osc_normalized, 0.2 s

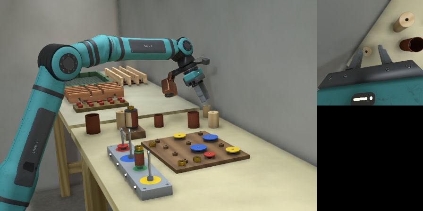R 863 342 87, 37 -25 -89, -55 -83 0, 46. Camera 338 -1430 517, 18 95 -24, 98 -19 -5

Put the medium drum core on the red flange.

[0.039, 0.035, -0.033, -0.010, -0.013, 0.093, 0.17]
